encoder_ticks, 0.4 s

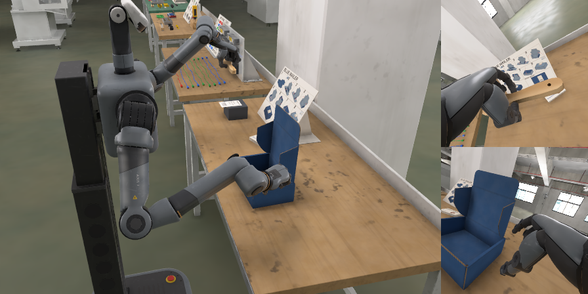R joints -14 28 3 128 58 -51 -5, 509 -223 146, 27 49 -83, 88 23 42, 52, tips 17 -1 124, 28 93 125, 6 44 75, -13 40 67. L joints 17 60 15 124 51 -103 37, 516 411 372, 3 1 -100, -96 -26 -3, 8, tips 16 -28 108, 25 -60 110, 6 -45 64, -14 -43 56. Torso joints 693. Base. Camera 44 -1319 907, 21 86 -46, 97 -24 -1
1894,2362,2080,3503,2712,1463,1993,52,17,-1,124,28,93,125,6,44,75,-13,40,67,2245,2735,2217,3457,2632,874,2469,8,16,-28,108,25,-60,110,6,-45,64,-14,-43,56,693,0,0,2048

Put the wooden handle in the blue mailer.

1894,2361,2079,3501,2712,1464,1992,53,17,-1,124,28,94,125,6,44,74,-13,40,67,2321,2913,2129,3498,2787,912,2637,0,19,-37,104,24,-49,103,6,-45,64,-13,-42,57,695,0,0,2048
